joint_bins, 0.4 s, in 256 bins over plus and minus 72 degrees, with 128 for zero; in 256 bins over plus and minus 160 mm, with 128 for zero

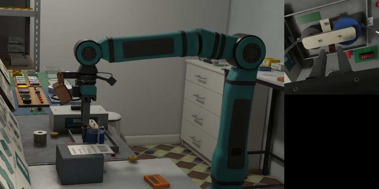R joints -1 -8 105 0 83 -5, 576 10 86, 0 0 -100, -11 99 0, 23. Base. Camera 708 1407 465, -22 -95 -20, -98 21 6

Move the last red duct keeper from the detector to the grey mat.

128 128 129 128 127 128 54 128 128 128
